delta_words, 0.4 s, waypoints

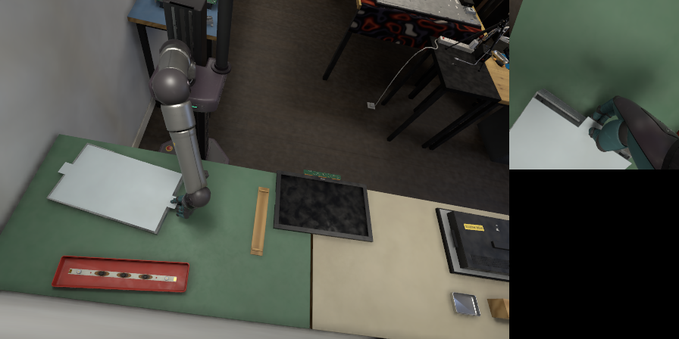R -160 1026 367, -83 51 24, 49 86 -14, 0, tips 14 46 121, 23 56 124, 6 56 125, -10 43 56, -22 42 51. Base. Camera 1922, 15 87 46, 99 -16 0

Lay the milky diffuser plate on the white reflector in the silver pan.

R left 3 down 13 tipnear 4 tipright 12t506541468i496478489m498476485r500500500l501499501 B500500500
